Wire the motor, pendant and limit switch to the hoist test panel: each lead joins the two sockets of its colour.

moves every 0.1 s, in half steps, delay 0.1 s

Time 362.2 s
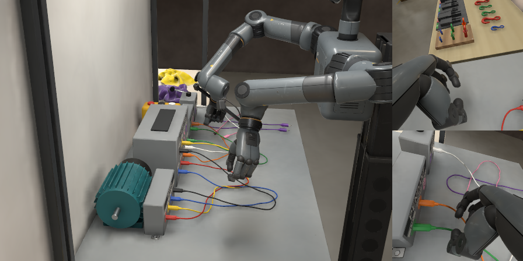C524 R519694711468595498541516590010t518527608i526564609m506544575r487540567e565596746 L528661542464593509481483597010t517472608i526435609m506456575r487459567e617588526

R546502514507436505500e533466531
R542510520507438505500e533472529
R542516524505440508500
R541522526505442508500
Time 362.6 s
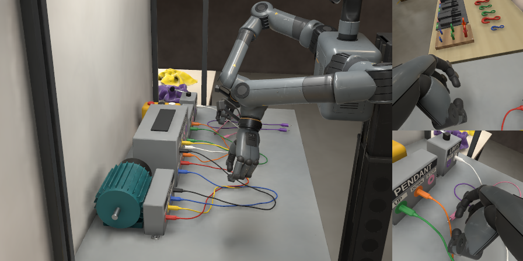C524 R529695714468594487494511599010t518528608i526564609m506544575r487540567e572589753 L527661542464593509481483597010t517472608i526435609m506456575r487459567e617588526

R541526526503448508500
R534522523502470504500
R528518519502488502500
R515510511500498500500
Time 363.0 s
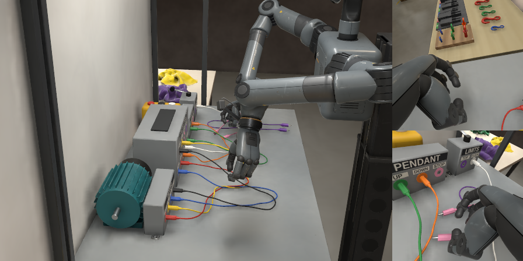C524 R538700719469593478459508591010t518528608i526564609m506544575r487540567e581588761 L528661542464593509481483597010t517472608i526435609m506456575r487459567e617588526

hold
hold
hold
R491516491500502500500
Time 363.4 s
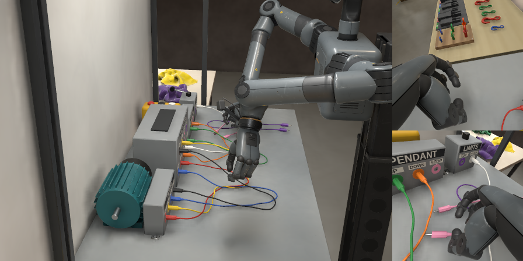C524 R540701720470593478458508591010t518528608i526564609m506544575r487540567e582588762 L527661542464593509481483597010t517472608i526435609m506456575r487459567e617588526

R484534481500504500500
R484542481500504500500
R489540487500504500500
R495532492
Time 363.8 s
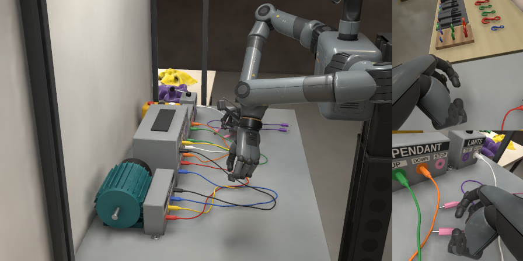C524 R537707717469593478460508591010t518528608i526564609m506544575r487540567e576594758 L528661542464593509481483597010t517472608i526435609m506456575r487459567e617588526

R500524498
R502516500
R500510500
R500506500
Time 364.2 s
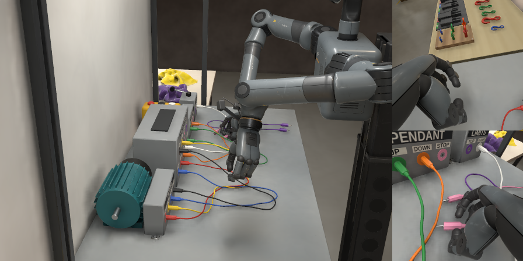C524 R537713716469593478461508592009t518528607i526564609m506544575r487540567e573599756 L528661542464593509481483597010t517472608i526435609m506456575r487459567e617588526

hold
Ri500501501
hold
Rt500502501i500498501
Rt500504500i500496500
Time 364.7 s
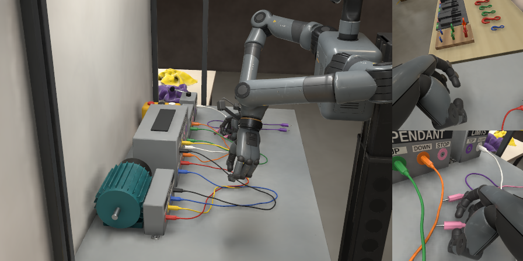C524 R537713716469592479461508592009t518528607i526564609m506544575r487540567e573599756 L528661542464593509481483597010t517472608i526435609m506456575r487459567e617588526

Ri500495500
Ri499495500
Ri499496500
Rt499502501i499496501
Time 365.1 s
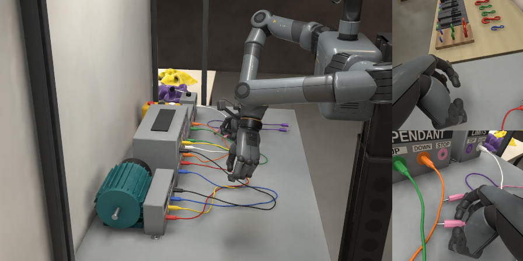C524 R537713716469592479461508592003t518531607i525559608m506544575r487540567e573599756 L528661542464593509481483597010t517472608i526435609m506456575r487459567e617588526

Rt500501500i500497499
Rt501512495i499488493m500500497r500500498
Rt503520489i499481486r500500497
Rt503524487i498479485m500500497
